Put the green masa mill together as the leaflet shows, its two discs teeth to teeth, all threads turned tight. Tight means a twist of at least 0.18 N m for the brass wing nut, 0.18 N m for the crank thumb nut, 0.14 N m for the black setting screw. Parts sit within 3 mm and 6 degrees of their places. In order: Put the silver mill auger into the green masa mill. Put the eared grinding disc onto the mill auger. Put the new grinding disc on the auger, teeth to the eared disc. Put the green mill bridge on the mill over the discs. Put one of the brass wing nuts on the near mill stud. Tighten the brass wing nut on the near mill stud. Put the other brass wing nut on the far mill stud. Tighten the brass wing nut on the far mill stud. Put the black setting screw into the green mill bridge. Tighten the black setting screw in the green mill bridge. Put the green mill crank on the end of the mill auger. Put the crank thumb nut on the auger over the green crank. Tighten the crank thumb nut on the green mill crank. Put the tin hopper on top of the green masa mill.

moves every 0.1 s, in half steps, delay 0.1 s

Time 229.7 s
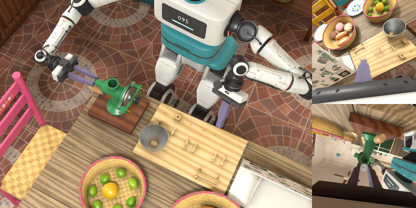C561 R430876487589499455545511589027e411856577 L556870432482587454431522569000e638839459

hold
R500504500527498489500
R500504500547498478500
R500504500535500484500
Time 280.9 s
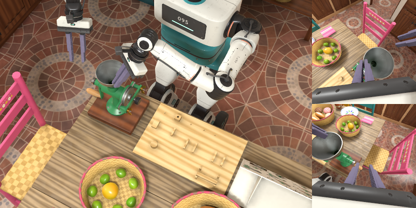C561 R414851496497587450401504513038e407829595 L455846464452587487455488589005e550818446

hold
L502506500
L502514502
L500516502502500500500
L500512500
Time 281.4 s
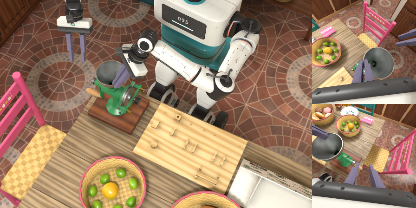C561 R414851496497587450401504513038e407829595 L455848464452587487455488588005e551818445

hold
hold
hold
L500500502500500500520
hold
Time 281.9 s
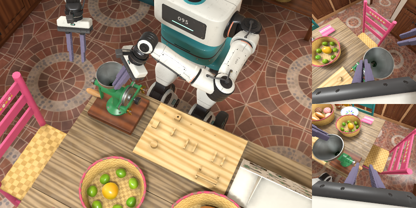C561 R414851496497587450401504513038e407829595 L455849464452587488455488588005e551819445

hold
hold
hold
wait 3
L504496500
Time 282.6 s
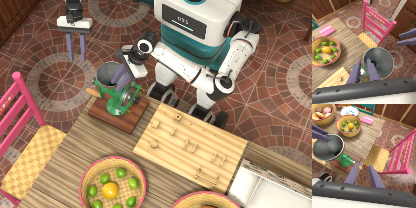C561 R414851496497587450401504513038e407829595 L455849465452587488455488588025e551819445

L508488502
L514476503
L520470505
L530468511498500502500
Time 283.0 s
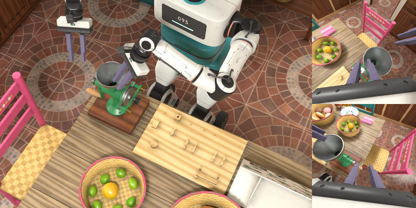C561 R414851496497587450401504513038e407829595 L457846465452587488455488588025e552818445

L539468518496500506500
L549470522496498508500
L557474527496498510500
L557476529496500510500
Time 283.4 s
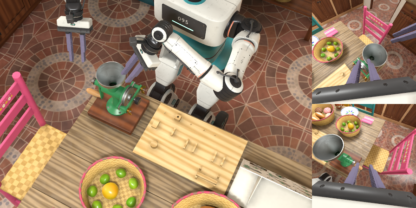C561 R414851496497587450401504513038e407829595 L466839469448584485455488588025e557815443

L553480526496500510500
L541486522498498506500
L525492513498498504500
L512496507
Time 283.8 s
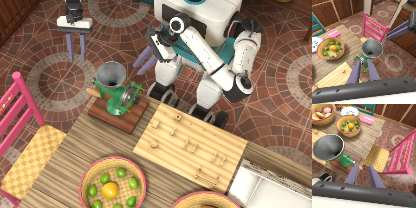C561 R414851496497587450401504513038e407829595 L477835475442580482455488588025e565814441

hold
hold
hold
hold
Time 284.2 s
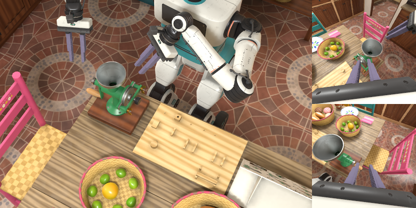C561 R414851496497587450401504513038e407829595 L478835475442579481455488588025e566814441

hold
hold
hold
hold
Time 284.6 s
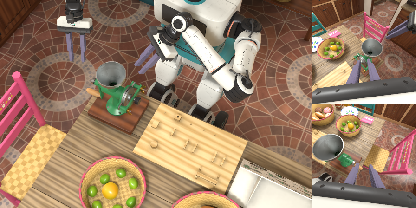C561 R414851496497587450401504513038e407829595 L477835475442579481455488588025e566814441

hold
hold
hold
hold
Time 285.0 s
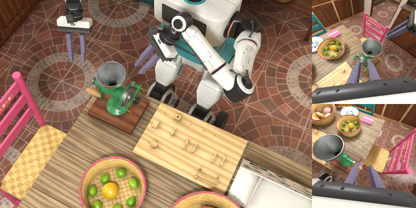C561 R414851496497587450401504513038e407829595 L477835475442579481455488588025e566814441

done
